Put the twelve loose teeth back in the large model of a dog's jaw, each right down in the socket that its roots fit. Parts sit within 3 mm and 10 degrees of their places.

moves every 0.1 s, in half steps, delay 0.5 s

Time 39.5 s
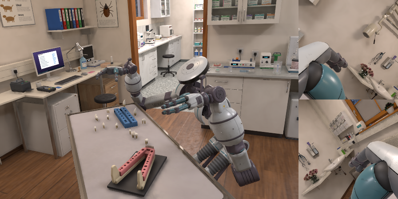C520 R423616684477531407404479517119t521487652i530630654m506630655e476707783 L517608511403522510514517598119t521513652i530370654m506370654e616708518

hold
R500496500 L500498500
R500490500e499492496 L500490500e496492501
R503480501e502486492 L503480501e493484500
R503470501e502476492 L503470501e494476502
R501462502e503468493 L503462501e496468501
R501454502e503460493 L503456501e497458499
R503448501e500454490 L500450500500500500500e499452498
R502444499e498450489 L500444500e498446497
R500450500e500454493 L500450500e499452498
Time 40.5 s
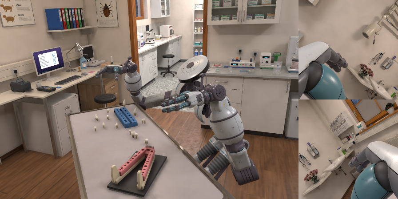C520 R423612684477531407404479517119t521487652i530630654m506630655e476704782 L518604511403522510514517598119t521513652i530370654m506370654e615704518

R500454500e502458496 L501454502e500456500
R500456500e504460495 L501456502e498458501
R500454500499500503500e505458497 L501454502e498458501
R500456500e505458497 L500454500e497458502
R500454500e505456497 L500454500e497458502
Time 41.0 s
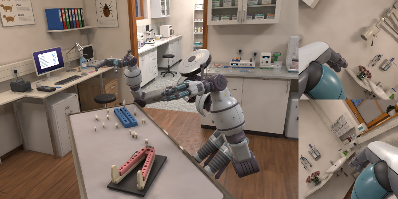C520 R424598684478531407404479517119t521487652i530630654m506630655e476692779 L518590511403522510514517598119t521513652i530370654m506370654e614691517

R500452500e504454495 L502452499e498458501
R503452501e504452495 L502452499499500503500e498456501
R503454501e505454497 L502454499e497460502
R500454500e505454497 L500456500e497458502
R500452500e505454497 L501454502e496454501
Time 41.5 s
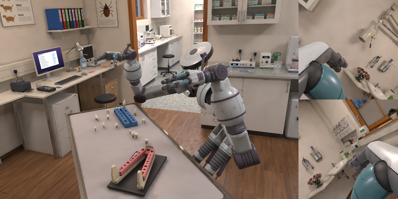C520 R424587684477530407404478517119t521487652i530630654m506630655e477683778 L518579511403522510514517597119t521513652i530370654m506370654e614682517

R501456502e508456497 L501456502e497458502
R503456501e509456499 L503456501e495458503
R503454501e511456498 L503456501e495458503
R501456502e511456498 L503456501e495458506
R501454502e513454498 L503454501e495458506
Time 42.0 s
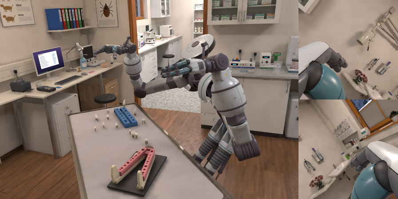C520 R424574684477530407404478517119t521487652i530630654m506630655e478671777 L518567511403521510514518597119t521513652i530370654m506370654e613670518

R500454500e515454497 L501454502e495458506
R500454500e517454496 L500456500e494458509
R500458500e519454496 L500456500e494460509
R500462500e523458499 L500458500e493462512
R497468499e526462499 L497466499e491466516
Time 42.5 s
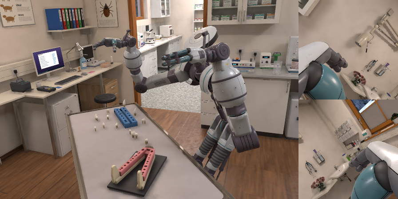C520 R424561684477530407404478517119t521487652i530630654m506630655e481656777 L519553511403520510514518597119t521513652i530370654m506370654e612657519

R497476499e530466499 L494476499e491476518
R494488499e525478497 L493484497e491482516
R492500498501500497500e514492495 L492496498501500497500e490490510
R491512497e503504493 L492506498e491498504
Le494498499
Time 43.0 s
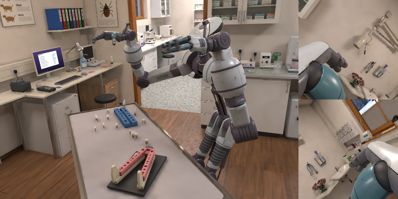C520 R424550684477530407404478517119t521487652i530630654m506630655e486644776 L519542511403520510514518597119t521513652i530370654m506370654e610647522

hold
hold
hold
hold
R500498500 L500498500 B500502500
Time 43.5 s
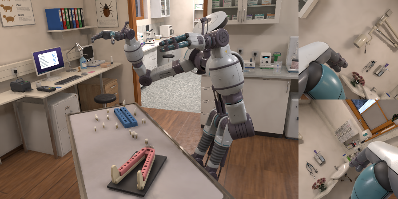C520 R422551684478531407403480516119t521487652i530630654m506630655e490643775 L517542511403522511514517598119t521514652i530370654m506370654e608645525

B499504500
B499507500
B499510500
B498513500
B498516500
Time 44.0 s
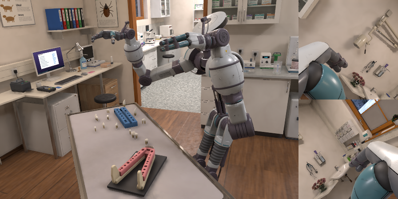C520 R423550684478530407404479516119t521487652i530630654m506630655e490642775 L518541511403522510514517597119t521514652i530370654m506370654e608645524

B498519500
B497521500
B496523500
B496525500
L503498501 B497527500
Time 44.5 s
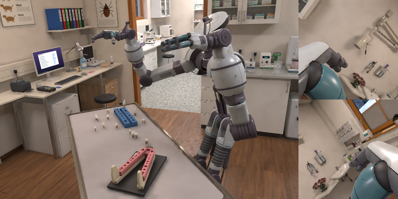C520 R425550678478530407404479516119t521487652i530630654m506630655e492642769 L520541505403522510514517597119t521514652i530370654m506370654e610645519

B496529499
B496531499
B496533500
B495535500
B495537500
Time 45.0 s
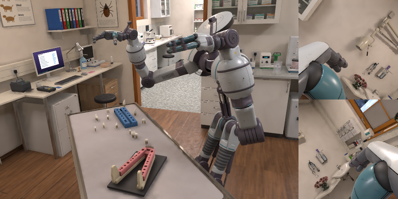C520 R429550668478530407404479516119t521487652i530630654m506630655e496642760 L524541495403522510514517597119t521514652i530370654m506370654e614645510

B495538500
B495538500
B494539500
B494540499
B495541499
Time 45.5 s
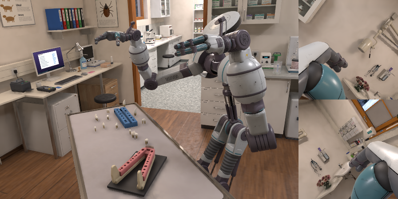C520 R435550652478530407404479517119t521487652i530630654m506630655e502642744 L530541479403522511514517597119t521514652i530370654m506370654e620645494

B495541500
B494541500
B494541500
B495541500
B495540500
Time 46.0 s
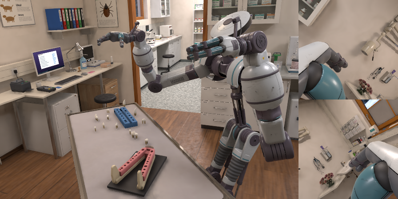C520 R444550631477530407404479517119t521487652i530630654m506630655e512642721 L538541458403522511515517597119t521514652i530370654m506370654e629645471

B495539500
B495538499
B495537499
B495536500
B495535500
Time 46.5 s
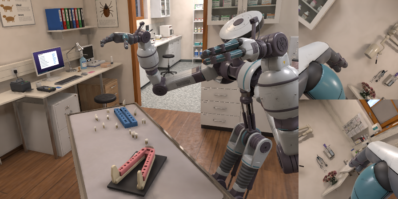C520 R452549612477530407404479517119t521487652i530630654m506630655e518642705 L546541439403522511514517597119t521514652i530370654m506370654e635645454

R500500500 B495534500
B495532500
B496530500
B497527500
B497525500
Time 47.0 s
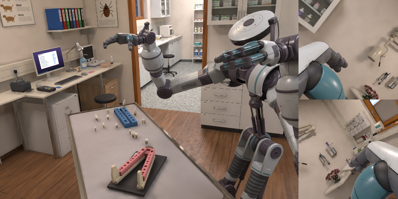C520 R460550592477530407404479517119t521487652i530630654m506630655e527642683 L554541419403522511515517597119t521514652i530370654m506370654e644645432

B497523500
B497521499
B497518500
B498516500
B498513500
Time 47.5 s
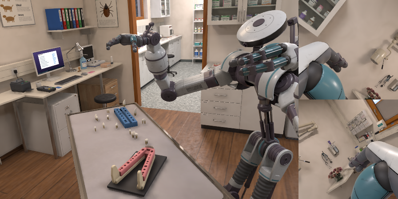C520 R466550577477530407404479517119t521487652i530630654m506630655e533642668 L560541404403522511515517597119t521514652i530370654m506370654e650645417

B499510500
B499507500
B499505500
hold
hold
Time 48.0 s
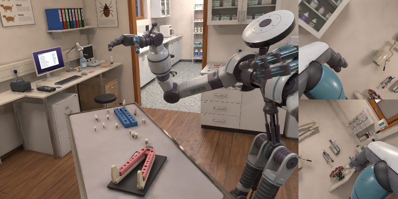C520 R469549569477530408404479517119t521487652i530630654m506630655e536642661 L563541396403521511515517597119t521514652i530370654m506370654e653645410

hold
hold
hold
hold
hold
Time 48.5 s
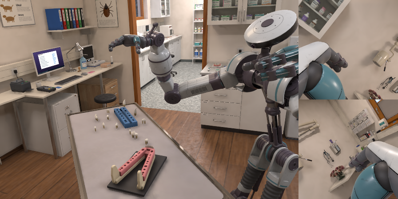C520 R470549567477530408404479517119t521487652i530630654m506630655e538642658 L564541394403522511515517597119t521514652i530370654m506370654e654645407

hold
hold
hold
hold
Ri499500500m500492500
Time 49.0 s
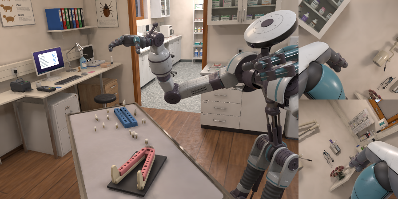C520 R470550567477530407404479517119t521487652i530630654m506630655e538642658 L564541394403522511515517597119t521514652i530370654m506370654e654645407

Ri496500500m500468494
Ri493500499m501438471
Ri493500499m502437446
Rm502462452
hold
Rm501497491
Rm501499494
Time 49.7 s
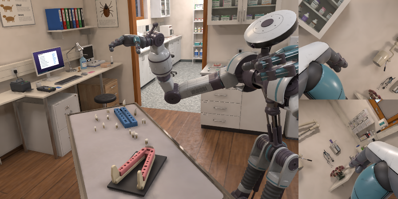C520 R470550567477530407404479517117t521486652i528629654m506618654e538642658 L564541394403522511515517597119t521514652i530370654m506370654e654645407

Rt500502500i500492502
R498506501503502501500t500505501i500488502m500500497
R497514502504502499500t500508501i500486501
R495528503512504499500t500509501i500488500
R493544507518508498500t500510500i500490500
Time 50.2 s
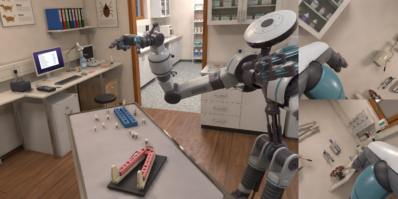C520 R470550567477530407404479517086t521486652i522629653m508555598e538642658 L564541394403522511515517597119t521514652i530370654m506370654e654645407

R488564511527512496500t500510500i500490500
R484582516535516495500t500511500i500490500
R481598518543518492500t500511500i500489500
R480608521546518490500t500511500i500489500
R481614522548518489500t499511500i500489500
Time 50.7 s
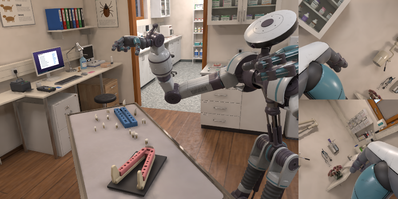C520 R469553567476534409404479518069t522495653i522613654m508554593e538643659 L564541394403522511515517597119t521514652i530370654m506370654e654645407

R483614524550516488500t500511500i501489500
R485612527550516485500t500510500i501489500e504478524
R486612529551514482500t500510500i501490500e501478519
R487612533551512482500t500510500i500496500e499482513
R489616534552510481500t500510500i500497500e497488507
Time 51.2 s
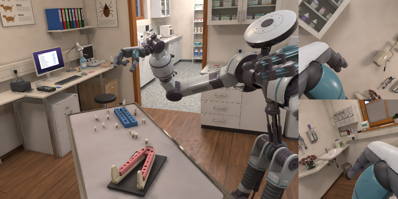C520 R464580573466565432406477525042t522513653i522595655m508554593e542641669 L564541394403522511515517597119t521514652i530370654m506370654e654645407

R493612539552508481500t500499500i500499500e498488504
R497610541552506481500t500505499i501491499m500500498e498490501
R499610544554504480500t500501500i500499500m500501500e498494501
R504604545554502480500t500505500m500500501e498496501
R509592545549498483500t500504501m500500501e501496504
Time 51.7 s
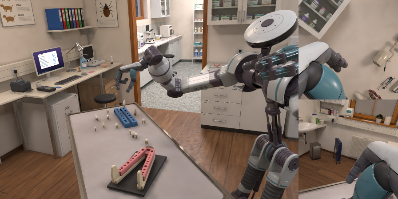C520 R460612583471592473406478526019t521529653i523582655m508554593e543637674 L564541394403522511515517597119t521514652i530370654m506370654e654645407

R511578541543496485500t501506499i501495499m500499499e503498508
R512562535535496488500t500501500i500501500m500499500e505498507
R511544527526496492500t499500500
R509526516515496494500m500500501
R506518508509498496500
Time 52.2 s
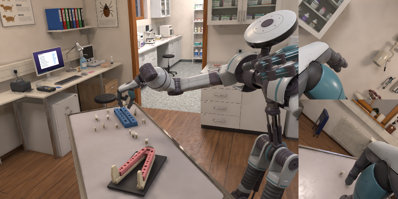C520 R461641596487597521404483520013t521534653i523579655m509555593e543636675 L564541394403522511515517597119t521514652i530370654m506370654e654645407

hold
hold
Rt501500500
hold
hold
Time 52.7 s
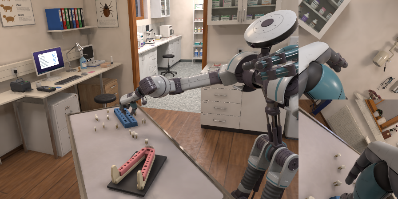C520 R464653604494590543402486513011t521536653i523580655m509554593e544636677 L564541394403522511515517597119t521514652i530370654m506370654e654645407

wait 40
R499502498
R499508498
R501522497
R501536494
R501554494500498500500
R501564497
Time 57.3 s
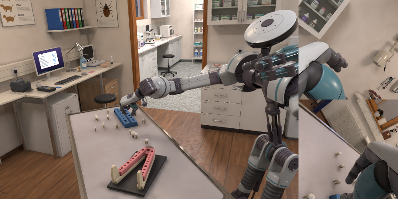C520 R464654605494589545402487513011t522536653i523580655m509554593e544636677 L564541394403522511515517597119t521514652i530370654m506370654e654645407

R501562497e509520503
R499552496
R501534497
R502522496
R501510497
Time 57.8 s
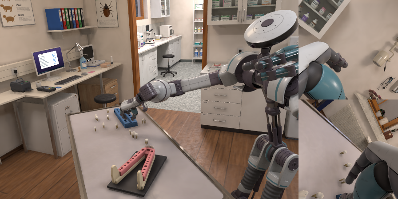C520 R464663604494589545402487512011t522536653i523580655m509554593e545639676 L564541394403522511515517597119t521514652i530370654m506370654e654645407

hold
hold
hold
R501504502
R499508503
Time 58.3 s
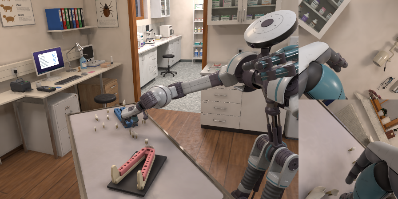C520 R464673603494589545402487512011t522536653i523580655m509554593e547644676 L564541394403522511515517597119t521514652i530370654m506370654e654645407

R498516504500498500500
R498524504
R499530503
R500528500t500502500i500499500
R502520499t499505500i500496500
R501510497
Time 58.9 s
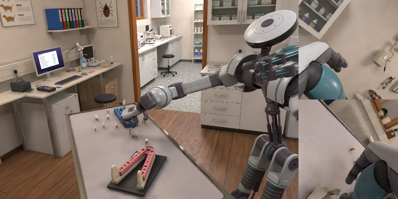C520 R464675603494589545402487512011t522536653i523580655m509554593e547644677 L564541394403522511515517597119t521514652i530370654m506370654e654645407

R500504500t500505500i501496500
Rt500505500i500496500
Rt500505500i500496500
Rt500505500i500496500
Rt500501500i500499500
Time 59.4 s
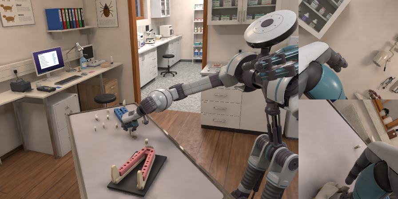C520 R464681603493589545401487511007t521539653i523578655m509554593e549647677 L564541394403522511515517597119t521514652i530370654m506370654e654645407

Rt501504498i501495498m500500498
Rt501508497i501491497m500499496
Rt501510497i501490497
R500498500t501510497m500500496
R500494500t501510497m500500496
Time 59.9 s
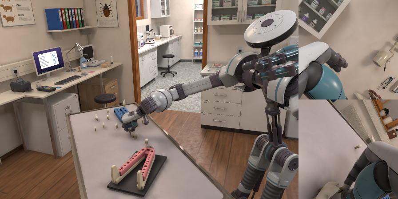C520 R464681603493589545402487511000t521544654i524574655m509554593e549647677 L564541394403522511515517597119t521514652i530370654m506370654e654645407

R499484498m500500496
R499474498m500500496
R500466500e490480500
R501464502m500500496
R500468500
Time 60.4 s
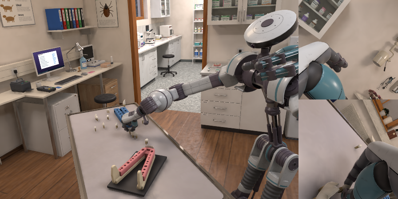C520 R464681603493589545402487511000t521545653i524572655m509554588e549647677 L564541394403522511515517597119t521514652i530370654m506370654e654645407

R500478500m500500496
R500490500
Rm500501498
R500500500
Rm500502499
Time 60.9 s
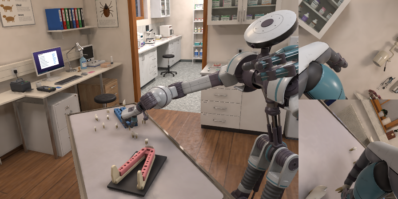C520 R464673603493589545402487511000t521545653i524572655m509554583e548644678 L564541394403522511515517597119t521514652i530370654m506370654e654645407

R500498500
R501490497500498500500
R502478492500492500500
R505456482501484502500
R510442472501474502500
R513446459500462500500
R517464450500452500500e507478524
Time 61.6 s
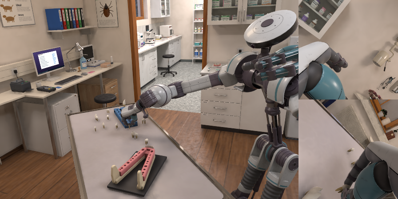C520 R464671603493589545401487511000t521545653i524572655m509556578e547643677 L564541394403522511515517597119t521514652i530370654m506370654e654645407

R517482443498442501500e514484531
R516494435497436502500e518490534
R518502434497434502500e521494534
R520502433497432502500e520492533
R518500434496432501500
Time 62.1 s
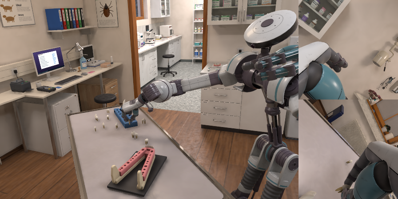C520 R465660597484589543401486492000t521545653i524572655m509556578e546639679 L564541394403522511515517597119t521514652i530370654m506370654e654645407

R518502434496432501500
R515500434496432501500
R515502434494432499500
R515502434494432499500
R514502435494432499500
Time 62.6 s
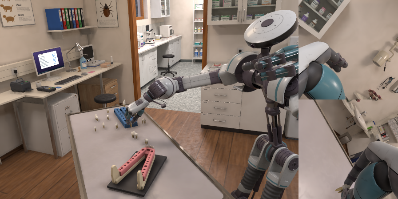C520 R469658580462588528421485440000t521545653i524572655m509556578e550635686 L564541394403521511515517597119t521514652i530370654m506370654e654645407

R511502434494432499500
R510500433496432498500
R510500433496432498500
R510500433496432498500
R509502431495432496500
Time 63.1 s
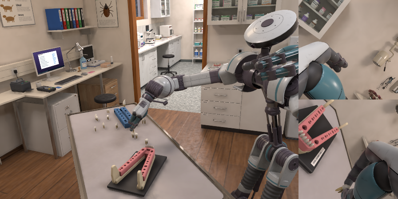C520 R473658561452588500470484406000t521545653i524572655m509556578e551633689 L564541394403522511515517597119t521514652i530370654m506370654e654645407

R509502431495432496500e456518400
R508502434498438497500
R508502441499446498500
R509514453499456498500
R507524464499466498500
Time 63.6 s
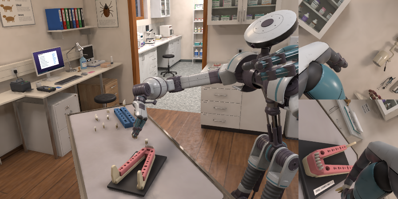C520 R477658541463587468535481408000t521545653i524572655m509556578e541635673 L564541394403522511515517597119t521514652i530370654m506370654e654645407

R503524479501478497500
R501518487502488499500
hold
R500504500
hold
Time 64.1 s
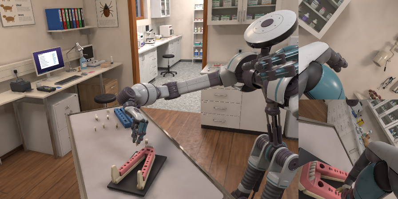C520 R480659526483587453572479434000t521545653i524572655m509556578e534637653 L564541394403522511515517597119t521514652i530370654m506370654e654645407

hold
R502502499
R502504499
R503504498500498500500
R503504498
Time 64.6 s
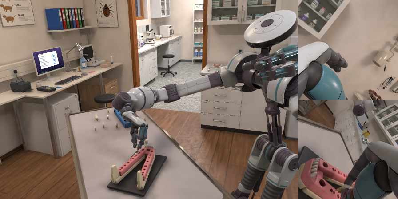C520 R481663523489587452579478442000t521545653i524572655m509556578e532638645 L564541394403522511515517597119t521514652i530370654m506370654e654645407

R502504499
R502506499
hold
R500506500
R500508500
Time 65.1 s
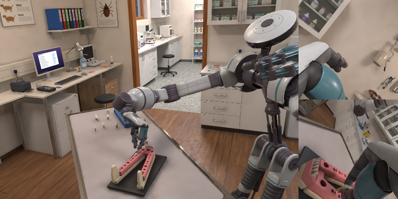C520 R481664522489587452579478443000t521545653i524572655m509556578e532638645 L564541394403522511515517597119t521514652i530370654m506370654e654645407

R500512500
R500514500e501500502
R500516500e501500502
R500516500
R500518500
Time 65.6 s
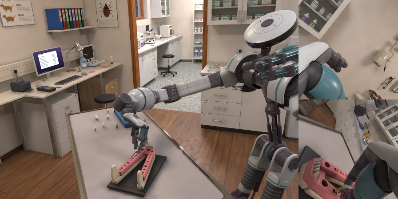C520 R481665522489587452579478443000t521545653i524572655m509556578e533639645 L564541394403522511515517597119t521514652i530370654m506370654e654645407

R500512500
R500506500
R500504500
hold
hold
